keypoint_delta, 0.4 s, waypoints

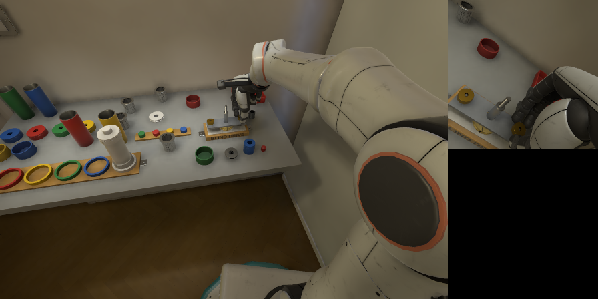R 60 485 601, 0 100 1, -18 0 98, 19, tips 21 44 177, 34 84 178, 9 85 178, -14 57 93, -30 55 85. Base. Camera 556, 0 74 67, 100 0 0

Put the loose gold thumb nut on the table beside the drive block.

R500500500497500518503500482t501515496i499495498m500492498r500500496l501501496 B500500500
